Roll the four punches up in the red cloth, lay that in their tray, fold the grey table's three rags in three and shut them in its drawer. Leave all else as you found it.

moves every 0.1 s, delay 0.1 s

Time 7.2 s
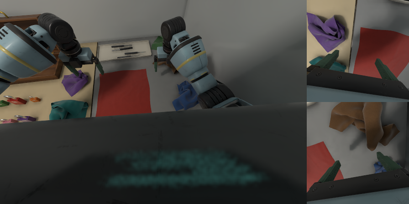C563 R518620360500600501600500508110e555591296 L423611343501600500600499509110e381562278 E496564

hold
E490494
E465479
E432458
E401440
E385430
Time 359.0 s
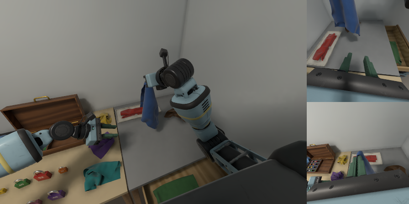C537 R493561373454547575585500552002e557599312 L454616342572555543535526410036e374573253 E483537

hold
hold
hold
hold
hold
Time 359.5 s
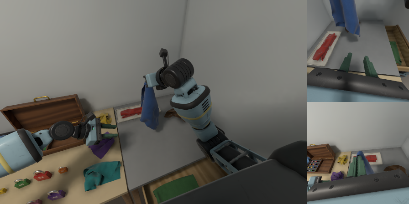C537 R493561373454547575585500552002e557599312 L454616342572555543535526410036e374573253 E483537

hold
hold
hold
hold
hold
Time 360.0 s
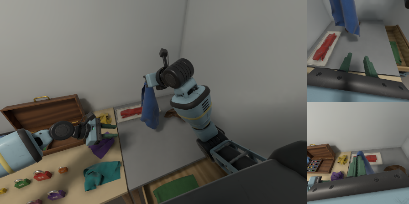C537 R493561373454547575585500552002e557599312 L454616342572555543535526410036e374573253 E483537

R500500500501499499500
R500500500501497499500
R500500500502495498500 L500499501501501499500
R500500500504492496500 L500498502
R499500500505490495500 L500498502502501498500
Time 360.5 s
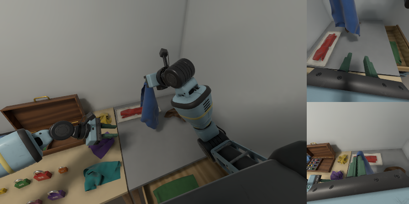C537 R493561373452547574583498556002e559599312 L454616342572554543534526410036e374573253 E483537

R499499500505489495500 L501497502502501498500
R499499500505489494500 L500498502502501498500
R500499499506489494500 L500497502502501498500
R500499499506488495500 L500499502501501497500
R500499499505488495500 L500498502502501498500
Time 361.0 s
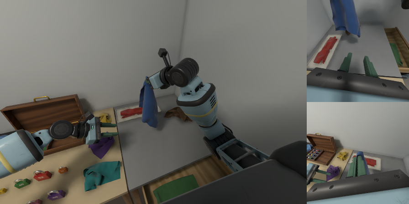C537 R493561373443545568570483570002e565598313 L454615343575550543534528410036e375576252 E483537

R499499500505489494500 L500498502502501498500
R499499500506489494500 L500497503502501498500
R499500500506489495500 L500497502501501498500
R500500499505489495500 L501497502501501498500
R501499499505489494500 L500498502502501497500
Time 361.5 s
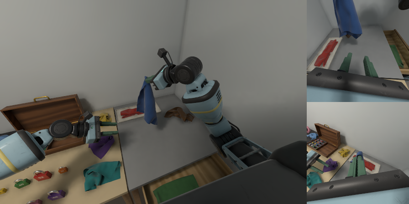C537 R493560373434545560551469580002e570596314 L455613345577546543533529410036e376578252 E483537

R500500499505489494500 L500498502502501497500
R499500499505489495500e504496502 L500498502502501498500
R500499499505488495500 L501497502502501498500
R500500500506488494500 L500498502502501498500
R500500500506489494500 L500497502502501498500
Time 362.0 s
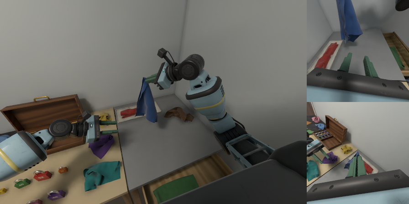C537 R493560372427547550530457585002e574593315 L455612346580541543533531411036e377581252 E483537

R500500499505489494500 L500498502501501498500
R501500499505489495500 L500498502501501498500
R501500499505489495500 L500498502502500498500
R501500499505489494500 L500498502502500497500
R500499499506489494500 L500497503502501497500
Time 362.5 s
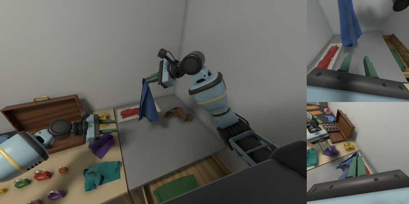C537 R493560372423551539507446584002e576589317 L455611347582537543533532411036e378584252 E483537

R500500499506489494500 L500497503502501498500
R501501499505488494500 L501497502502501498500
R501500499505489495500 L500497502502501498500
R501500499505490495500 L500498502501501498500
R500500499504491496500 L500498502501501498500
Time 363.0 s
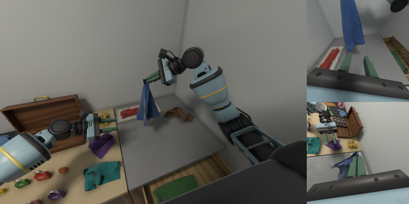C537 R493560371422556529484438577002e577584319 L455609348585531543532534412036e380586252 E483537

R500500500503494497500
R500501500502496498500
hold
hold
hold
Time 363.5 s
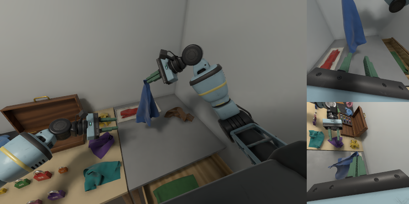C537 R493560371422559524473435571002e576582320 L455609348585530543532534412036e380587252 E483537

hold
hold
hold
hold
hold
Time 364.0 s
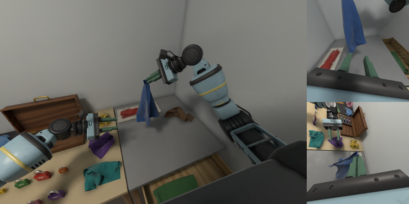C537 R493560371422559524473435571002e576582320 L455609348585530543532534412036e380587252 E483537

hold
hold
hold
hold
hold
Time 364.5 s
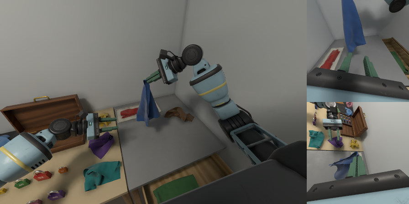C537 R493560371422559524473435571002e576582320 L455609348585530543532534412036e380587252 E483537

hold
hold
hold
hold
hold
hold
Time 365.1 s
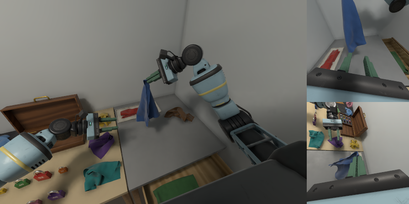C537 R493560371422559524473435571002e576582320 L455609348585530543532534412036e380587252 E483537

hold
hold
hold
hold
hold
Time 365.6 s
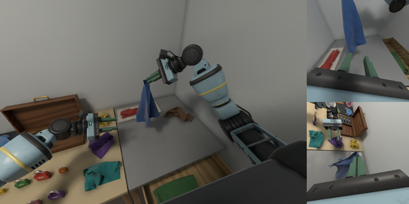C537 R493560371422559524473435571002e576582320 L455609348585530543532534412036e380587252 E483537

hold
R500500500499501500500
R500500500497502501500
R500499500493504502500
R501500500489506502500
R501500500487508503500
